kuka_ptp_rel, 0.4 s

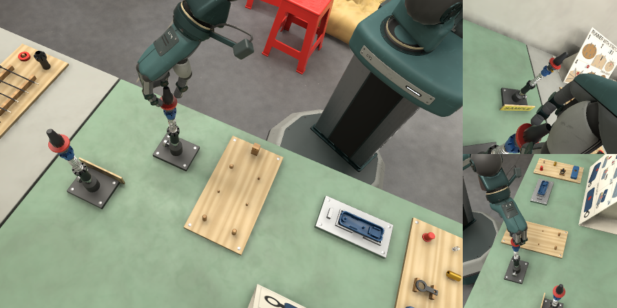R joints 18 23 96 24 0, 644 -171 222, 0 0 -100, 95 -31 0, 12, tips 13 28 124, 19 66 125, 7 44 70. Torso joints 587. Camera 831 161 718, -35 -30 -89, -75 66 7

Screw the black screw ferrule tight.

GRIP(0.5)
SET_thumb({thumb_x 0.4, thumb_y 11.9, thumb_z -0.2})
SET_index({index_x 1.7, index_y -11.4, index_z -1.8})
